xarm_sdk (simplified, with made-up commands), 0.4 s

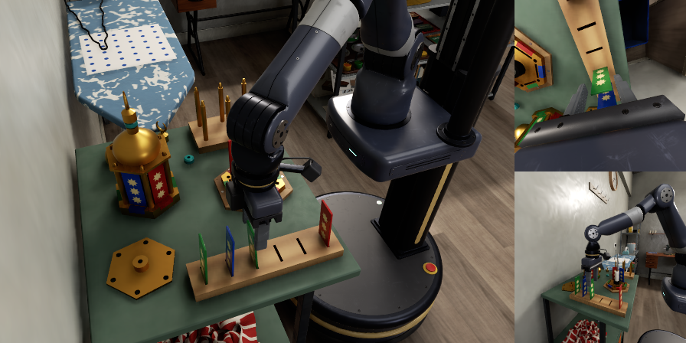R 513 313 109, 2 0 -100, 0 100 0, 52. Base. Camera 671 752 683, -25 -68 -68, -94 34 0
arm.set_servo_cartesian([512.9, 312.8, 109.4, -179.8, 1.3, 179.8])
arm.set_gripper_position(401)
base.move(0.0, 0.0, 0.0)

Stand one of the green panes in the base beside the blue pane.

arm.set_servo_cartesian([513.2, 313.1, 109.2, -179.8, 1.3, 180.3])
arm.set_gripper_position(92)
base.move(0.0, 0.2, 0.0)
